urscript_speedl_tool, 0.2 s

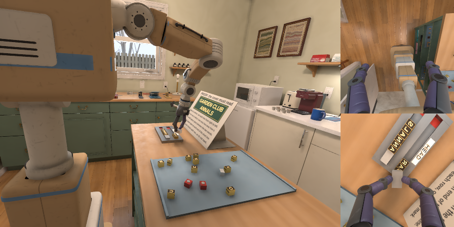R 65 334 858, -14 98 10, 62 2 78, 18, tips 0 -18 145, 0 17 146. L -571 15 807, 0 100 0, 96 0 28, 126, tips 0 75 146, 0 -74 147. Base. Camera 416, 2 27 96, 100 -6 0

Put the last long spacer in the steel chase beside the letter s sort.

speedl(in_tool([0.260, 0.070, 0.043, -0.23, -0.01, 1.27]), a=5) # right
rq_move(248) # right
set_thumb([0.000, 0.000, 0.005]) # right
set_index([0.000, 0.000, 0.000]) # right
speedl(in_tool([0.000, 0.000, 0.000, 0.00, 0.00, 0.00]), a=5) # left
rq_move(0) # left
set_thumb([0.000, 0.000, 0.000]) # left
set_index([0.000, 0.000, 0.000]) # left
set_base([0.000, 0.000, 0.00])
